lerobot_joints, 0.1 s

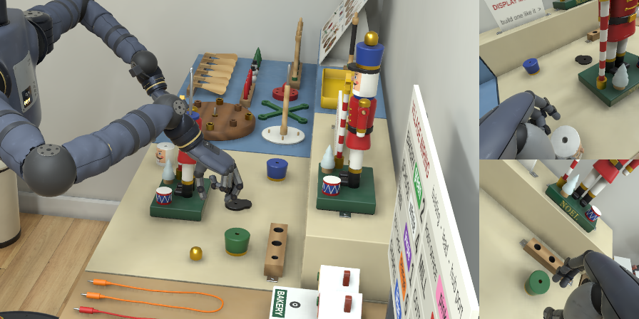R joints 79 49 -79 108 53 -75 59, 582 -191 143, 0 0 -100, 100 3 0, 37, tips 16 21 125, 24 73 126, 7 73 125, -10 40 66, -21 39 60. L joints 90 85 -112 128 70 -31 42, 418 248 70, -9 -37 -93, -97 24 0, 41, tips 15 -8 125, 15 -84 125, 6 -44 75, -10 -40 66, -22 -39 60. Torso joints 649. Base. Camera 668 -1728 953, -2 90 -42, 100 5 5
{"right_j1.pos": 79.4, "right_j2.pos": 48.8, "right_j3.pos": -78.5, "right_j4.pos": 107.9, "right_j5.pos": 53.2, "right_j6.pos": -75.1, "right_j7.pos": 59.0, "right_grip.pos": 39, "right_thumb_x.pos": 15.6, "right_thumb_y.pos": 20.6, "right_thumb_z.pos": 124.9, "right_index_x.pos": 23.6, "right_index_y.pos": 73.3, "right_index_z.pos": 126.0, "right_middle_x.pos": 6.8, "right_middle_y.pos": 72.6, "right_middle_z.pos": 125.5, "right_ring_x.pos": -9.9, "right_ring_y.pos": 40.1, "right_ring_z.pos": 65.8, "right_little_x.pos": -21.1, "right_little_y.pos": 39.2, "right_little_z.pos": 59.9, "left_j1.pos": 90.0, "left_j2.pos": 85.2, "left_j3.pos": -112.2, "left_j4.pos": 127.9, "left_j5.pos": 70.2, "left_j6.pos": -30.6, "left_j7.pos": 42.4, "left_grip.pos": 42, "left_thumb_x.pos": 15.4, "left_thumb_y.pos": -8.2, "left_thumb_z.pos": 124.8, "left_index_x.pos": 15.4, "left_index_y.pos": -83.9, "left_index_z.pos": 125.5, "left_middle_x.pos": 6.0, "left_middle_y.pos": -43.7, "left_middle_z.pos": 74.5, "left_ring_x.pos": -9.9, "left_ring_y.pos": -40.1, "left_ring_z.pos": 66.0, "left_little_x.pos": -21.7, "left_little_y.pos": -39.4, "left_little_z.pos": 59.8, "t1.pos": 649.4, "forward.pos": 0.0, "left.pos": 0.0, "turn_left.pos": 0.0}

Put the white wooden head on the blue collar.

{"right_j1.pos": 79.4, "right_j2.pos": 48.9, "right_j3.pos": -78.5, "right_j4.pos": 108.0, "right_j5.pos": 53.2, "right_j6.pos": -75.1, "right_j7.pos": 59.0, "right_grip.pos": 39, "right_thumb_x.pos": 15.6, "right_thumb_y.pos": 20.7, "right_thumb_z.pos": 124.9, "right_index_x.pos": 23.6, "right_index_y.pos": 73.3, "right_index_z.pos": 126.0, "right_middle_x.pos": 6.7, "right_middle_y.pos": 72.7, "right_middle_z.pos": 125.4, "right_ring_x.pos": -9.9, "right_ring_y.pos": 40.0, "right_ring_z.pos": 65.8, "right_little_x.pos": -20.8, "right_little_y.pos": 39.3, "right_little_z.pos": 60.0, "left_j1.pos": 87.2, "left_j2.pos": 83.9, "left_j3.pos": -113.3, "left_j4.pos": 126.6, "left_j5.pos": 66.1, "left_j6.pos": -27.5, "left_j7.pos": 44.5, "left_grip.pos": 37, "left_thumb_x.pos": 15.4, "left_thumb_y.pos": -11.5, "left_thumb_z.pos": 124.8, "left_index_x.pos": 15.3, "left_index_y.pos": -79.1, "left_index_z.pos": 125.5, "left_middle_x.pos": 6.0, "left_middle_y.pos": -43.8, "left_middle_z.pos": 74.7, "left_ring_x.pos": -9.7, "left_ring_y.pos": -40.2, "left_ring_z.pos": 66.5, "left_little_x.pos": -21.4, "left_little_y.pos": -39.7, "left_little_z.pos": 59.6, "t1.pos": 649.4, "forward.pos": 0.0, "left.pos": 0.0, "turn_left.pos": 0.0}
